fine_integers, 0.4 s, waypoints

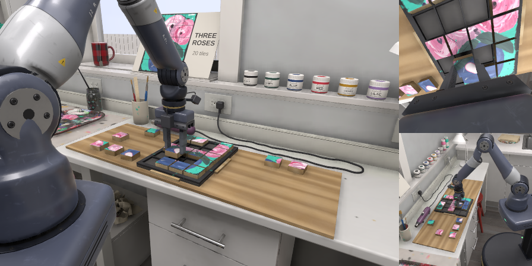R 448 -193 60, 1 0 -100, -49 -87 0, 44. Base. Camera -276 -266 381, 94 0 -35, 0 -100 1
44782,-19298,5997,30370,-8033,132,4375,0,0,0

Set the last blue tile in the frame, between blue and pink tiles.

44823,-19368,4908,30309,-8082,53,3389,1,-1,-1
